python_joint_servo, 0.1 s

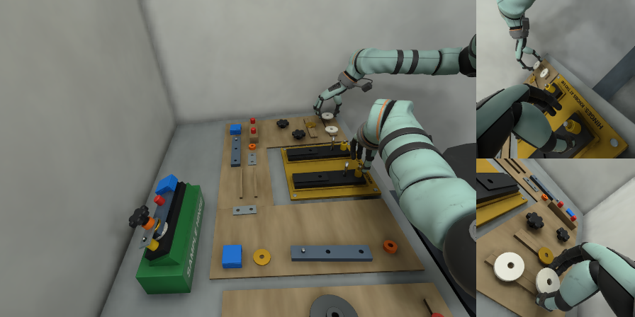R joints -30 42 28 114 71 -67 15, 275 -523 40, 0 -1 -100, 99 -14 0, 37, tips 13 13 105, 20 63 105, 6 63 105. L joints 68 3 -79 91 69 -62 30, 272 -215 65, 0 0 -100, -1 100 0, 42, tips 12 -12 105, 20 -66 105, 6 -66 105. Torso joints 286. Base. Camera 528 300 501, 8 -79 -60, -99 -2 -11
right.servo_j([-0.517, 0.729, 0.493, 1.998, 1.243, -1.165, 0.262])
right.gripper.move(0.037)
right.move_thumb(0.013, 0.013, 0.105)
right.move_index(0.020, 0.063, 0.105)
right.move_middle(0.006, 0.063, 0.105)
left.servo_j([1.183, 0.051, -1.385, 1.593, 1.205, -1.089, 0.527])
left.gripper.move(0.042)
left.move_thumb(0.012, -0.012, 0.105)
left.move_index(0.020, -0.066, 0.105)
left.move_middle(0.006, -0.066, 0.105)
torso.move(0.286)
base.move(0.000, 0.000, 0.000)

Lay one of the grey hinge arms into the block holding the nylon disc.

right.servo_j([-0.536, 0.801, 0.448, 2.094, 1.403, -1.185, 0.095])
right.gripper.move(0.022)
right.move_thumb(0.013, 0.019, 0.104)
right.move_index(0.019, 0.060, 0.104)
right.move_middle(0.005, 0.059, 0.105)
left.servo_j([1.222, 0.119, -1.350, 1.672, 1.272, -1.126, 0.536])
left.move_thumb(0.013, -0.012, 0.105)
left.move_middle(0.006, -0.067, 0.105)
